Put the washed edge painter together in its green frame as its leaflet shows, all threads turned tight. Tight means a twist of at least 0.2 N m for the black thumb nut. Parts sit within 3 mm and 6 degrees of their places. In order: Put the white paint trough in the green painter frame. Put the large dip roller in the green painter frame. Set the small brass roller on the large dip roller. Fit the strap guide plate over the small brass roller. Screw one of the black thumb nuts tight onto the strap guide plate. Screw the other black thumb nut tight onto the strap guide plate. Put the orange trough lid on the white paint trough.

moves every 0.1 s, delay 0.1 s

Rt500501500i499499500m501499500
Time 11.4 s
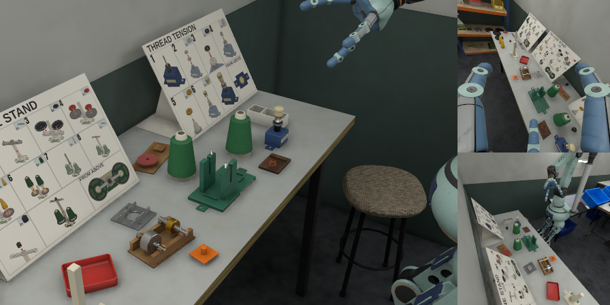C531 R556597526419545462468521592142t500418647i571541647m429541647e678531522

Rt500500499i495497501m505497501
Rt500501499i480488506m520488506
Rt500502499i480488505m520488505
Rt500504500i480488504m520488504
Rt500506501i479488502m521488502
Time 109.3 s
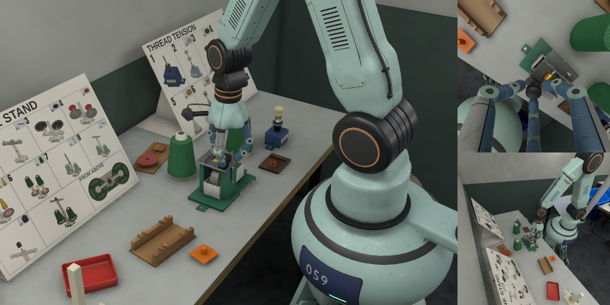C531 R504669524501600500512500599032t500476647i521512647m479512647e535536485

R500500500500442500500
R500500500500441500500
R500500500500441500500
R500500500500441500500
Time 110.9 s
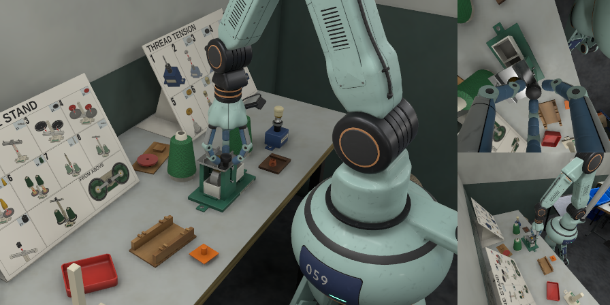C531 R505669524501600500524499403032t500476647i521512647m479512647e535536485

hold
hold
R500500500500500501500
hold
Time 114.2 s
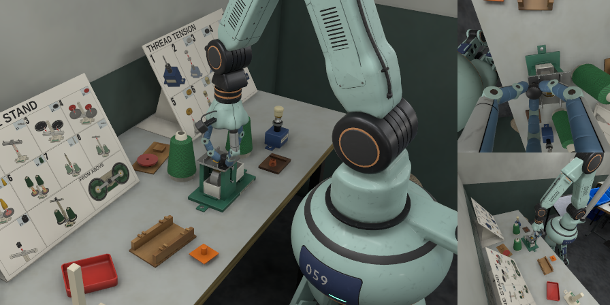C531 R504669524501600500484500599021t500481646i517509647m484510647e535536485

R500499500500558500500
R500499500500559500500
R501499500500559500500
R501499500500559500500
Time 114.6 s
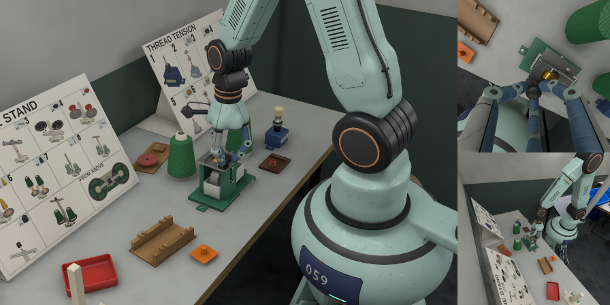C531 R504669524501600500566500575021t500481647i517509647m484509647e535536485

R500499500500558500500m509492494
R500499500500559500500
R501499500500559500500
R501499500500559500500
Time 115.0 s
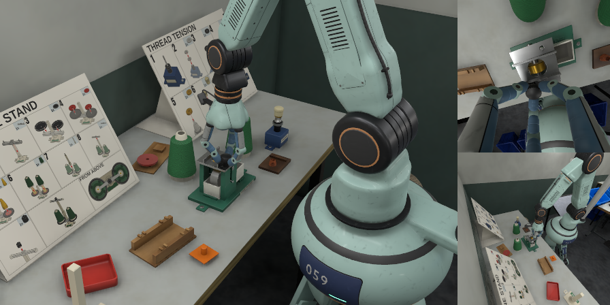C531 R504669524501600500600499497021t500481647i516509646m483509647e535536485

R500499500500555500500
R500499500500533500500
R500499500500512500500
hold
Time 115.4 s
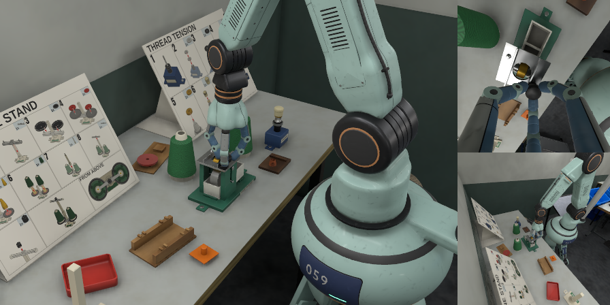C531 R505669524501600500579499439021t500481647i516509646m483509647e535536485

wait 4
R500498500
hold
hold
Rt500507497i493496496m509495496
R500498500500496500500t500502499i497499499m503498499
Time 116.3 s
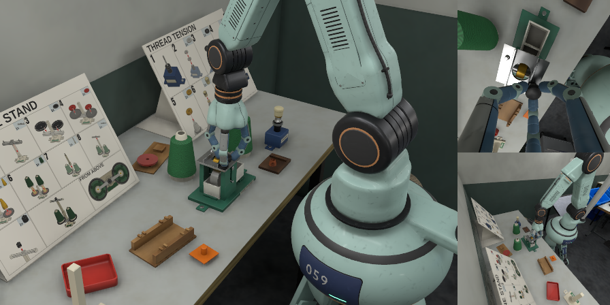C531 R505669524501600500579499438021t500481647i516509646m483509647e535536485

R500498500500476500500t500499500i501501500m499501500
R501499500500455500500t500497500i503501500m497502500
R501500500500445500500t500495500i504501500m496503500
R500500500500443500500
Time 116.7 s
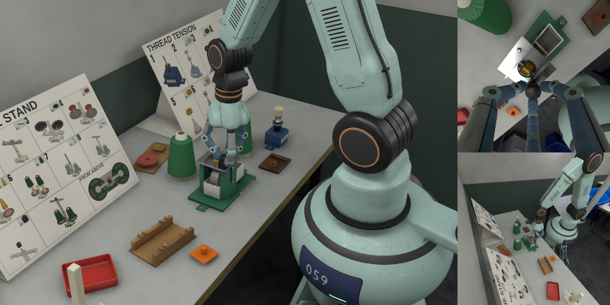C531 R505669524501600500599499489028t500478647i518510647m480510647e535536485

R500500500500443500500t500498500i503502500m498501500
R500500500500443500500
R500500500500443500500m500501500
R500500500500443500500
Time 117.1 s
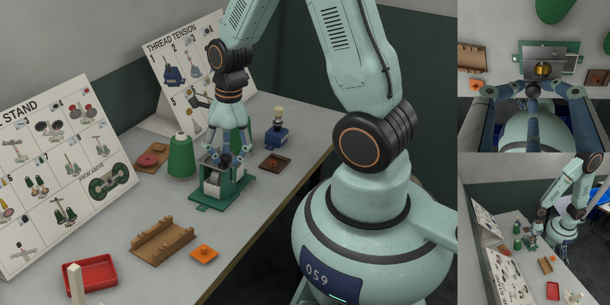C531 R505669524501600500573499568033t500476647i521512647m478511647e535536485

R500500500500444500500
R500500500500443500500
R500500500500444500500
R500500500500444500500
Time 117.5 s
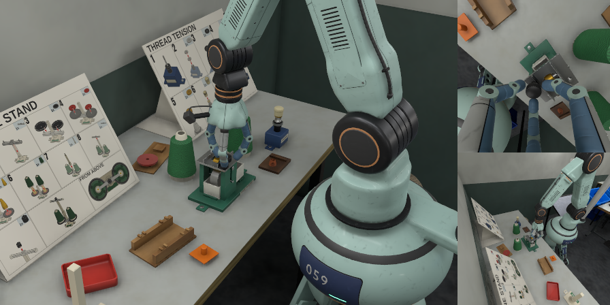C531 R505669524501600500497500600033t500476647i521512647m478512647e535536484

R500500500500444500500
R500500500500443500500
R500500500500443500500
R500500500500443500500
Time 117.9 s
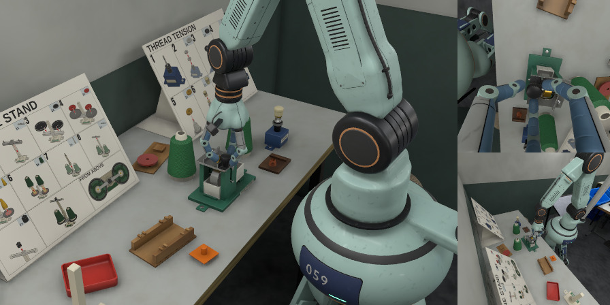C531 R505669524501600500423501563033t500476647i521512647m478512647e535536484

R500500500500444499500
R500500500500444499500
R500500500500443500500
R500500500500443500500
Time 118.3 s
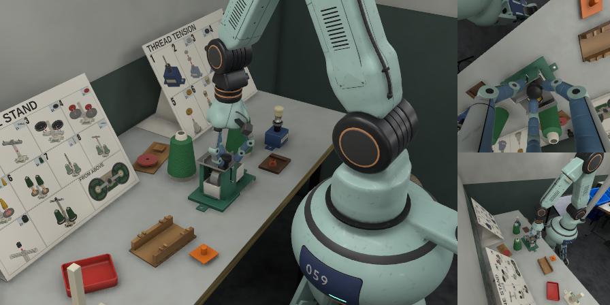C531 R505669524501600500401501483033t500476647i521512647m478512647e535536485

R500500500500444500500
R500500500500444500500
R500500500500444500500
R500500500500444500500
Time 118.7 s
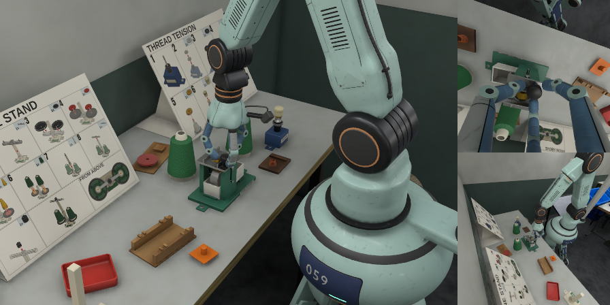C531 R505669524501600500447500415033t500476647i521512647m478512647e535536485

R500500500500443500500
R500500500500447500500
R500500500500467500500
hold
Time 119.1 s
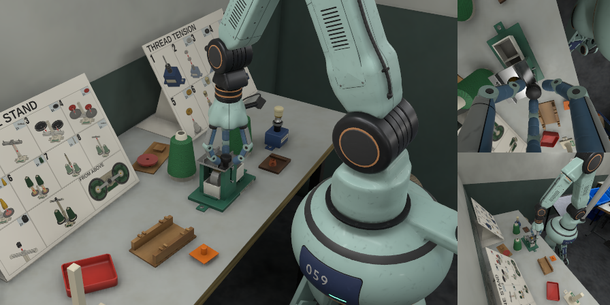C531 R505669524501600499515499401033t500476647i521512647m478512647e535536485

hold
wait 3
R500501500
hold
hold
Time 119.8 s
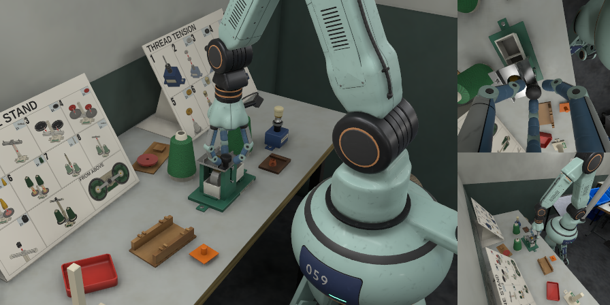C531 R505669524501600500516499401033t500476647i521512647m478512647e535536485

hold
Rt500505500i496497500m505497500
hold
Rt500505500i496497500m506497500
R500500500500504500500t500505500i495497500m502499499
